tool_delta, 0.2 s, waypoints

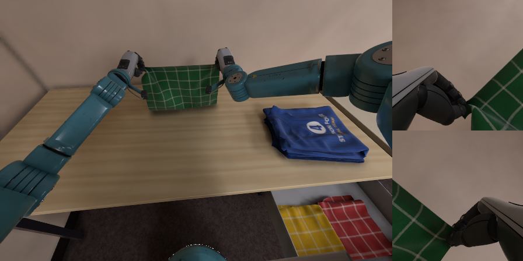R 92 280 605, -8 60 79, -6 -80 60, 0, tips 18 42 126, 22 51 126, 7 43 124. L -217 281 577, 6 60 79, -5 80 -60, 0, tips 13 -42 123, 19 -54 125, 4 -53 124. Base. Head -6 49. Camera 1329, 0 75 66, 100 0 0

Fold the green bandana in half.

R499468495502500500500t500533485i497478490m499495497 L504532496498500500500t505478490i500517492m500507497 B500500500
